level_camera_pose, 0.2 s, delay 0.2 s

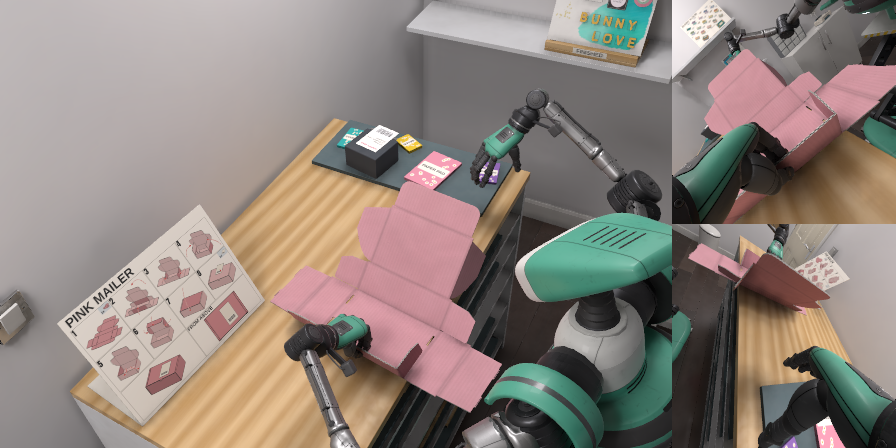R 332 1177 1390, -1 100 1, -91 0 -42, 96, tips 15 -12 123, 21 101 126, 4 106 125, -13 107 122, -27 102 103. L -51 1269 918, 14 98 16, -68 21 -71, 0, tips 16 -40 123, 21 -54 125, 3 -52 124, -12 -50 121, -28 -51 110. Base. Camera 2173, -6 69 72, 100 8 0
R583794598499600501409500458096t500500500i500500500m500500500r500500500l500500500 L487817479514598516432521429000t500500500i500500500m500500500r500500500l500500500 B500500500

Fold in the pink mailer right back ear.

Rt500501501i500504499l499502498 L496818488511598519448521417000t501478490i499513494m501504499r500501500
